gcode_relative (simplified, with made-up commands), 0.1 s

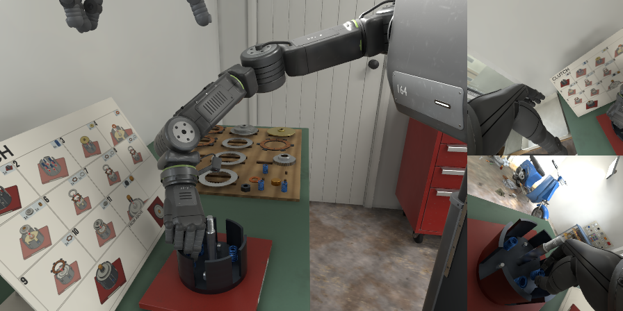R 540 95 54, 13 13 -98, -30 95 8, 4, tips 13 27 104, 13 50 105, 5 37 55, -8 33 50, -18 33 45. L 539 224 420, 0 0 -100, -100 0 0, 81, tips 13 10 103, 18 -89 104, 3 -90 105, -11 -90 102, -24 -88 86. Base. Camera 477 526 410, -4 -92 -38, -100 5 -3

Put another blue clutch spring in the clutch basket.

T1 G91 G1 X0.0 Y0.0 Z0.0 A0.0 B0.0 C0.0 S0.0
T1 M100 (thumb) -0.3 -1.7 0.3
T1 M100 (index) -0.3 2.0 1.2
